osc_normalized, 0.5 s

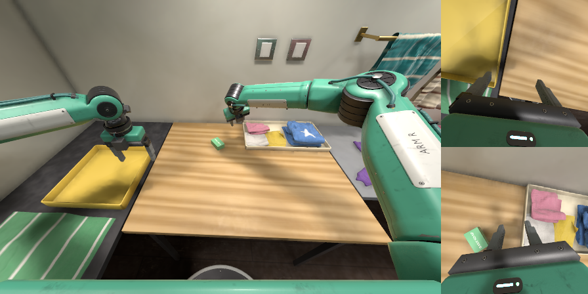R 781 -83 904, 47 -13 -87, 22 -94 26, 45. L 495 299 943, 1 -1 -100, 3 -100 1, 100. Base. Head 0 43. Camera 138 2 1331, 73 0 -69, 0 -100 0

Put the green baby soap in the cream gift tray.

[-0.128, 0.182, -0.095, 0.142, 0.032, 0.196, 0.01, 0.000, 0.000, 0.000, 0.000, 0.000, 0.000, -0.82, 0.000, 0.000, 0.000, 0.000, 0.000]
